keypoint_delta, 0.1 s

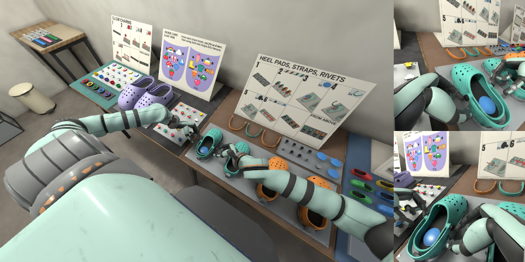R 62 555 259, -78 60 18, 42 29 86, 12, tips 13 22 105, 13 57 105, 6 37 61. L -29 554 322, 43 59 -68, -68 -29 -68, 12, tips 12 -22 105, 13 -57 105, 6 -37 60. Base. Camera 595, -4 83 56, 100 4 0

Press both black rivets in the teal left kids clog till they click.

R498496496501502504497500496t500500500i500500500m500499501 L497497497502500503496498497t500500500i500501500m500500502 B500500500
